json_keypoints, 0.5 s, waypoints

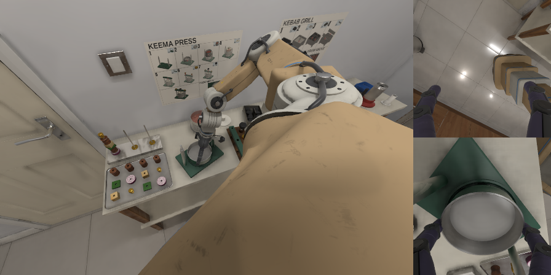R 301 -370 53, 18 10 -98, -46 89 0, 114, tips 0 -65 147, 0 65 148. L 346 417 345, 0 0 -100, 0 -100 0, 126, tips 0 75 146, 0 -74 147. Base. Head -56 52. Camera 57 -63 660, 34 -51 -79, -83 -56 0
{"right": {"points": [279.2, -381.4, 170.3, 331.9, -429.2, 52.8, 270.1, -310.7, 52.9], "thumb": [0.0, -65.3, 146.9], "index": [0.0, 65.0, 147.6]}, "left": {"points": [346.3, 417.4, 464.9, 346.1, 344.3, 345.0, 346.0, 490.4, 344.8], "thumb": [0.0, 74.6, 146.0], "index": [0.0, -74.1, 146.5]}, "base": [0.0, 0.0, 0.000], "head": [-0.980, 0.903]}

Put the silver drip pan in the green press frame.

{"right": {"points": [278.5, -381.5, 162.9, 328.1, -422.7, 45.5, 273.1, -317.3, 45.5], "thumb": [0.0, -47.8, 149.3], "index": [0.0, 38.3, 150.0]}, "left": {"points": [345.7, 417.5, 465.1, 345.5, 344.3, 345.1, 345.5, 490.4, 345.0]}, "base": [0.1, 0.2, 0.000]}
